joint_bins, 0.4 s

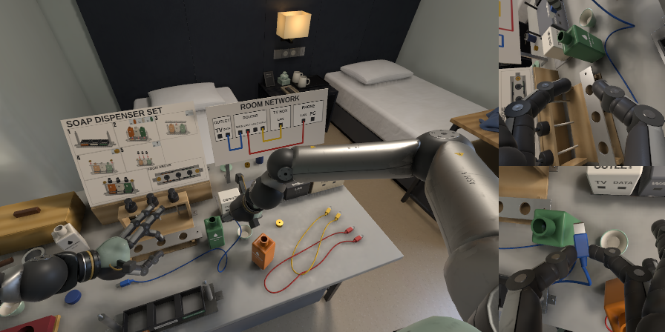R joints 77 46 -96 114 -54 -31 -130, 551 -122 935, 43 24 -87, 17 -97 -18, 8, tips 0 -13 144, 23 78 145, 0 13 146, -23 78 145. L joints 43 64 -67 118 -29 -2 87, 501 98 971, 34 -75 -57, -64 26 -72, 22, tips 0 21 145, 23 -102 129, 0 -19 146, -23 -102 129. Torso joints 808. Base. Camera 133 -27 1541, 70 -24 -68, -33 -95 0

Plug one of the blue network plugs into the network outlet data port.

115 99 115 87 128 79 147 0 128 128 128 128 128 128 128 128 128 128 128 128 146 127 130 117 69 105 193 46 128 128 128 128 128 128 128 128 128 128 128 128 128 128 128 128
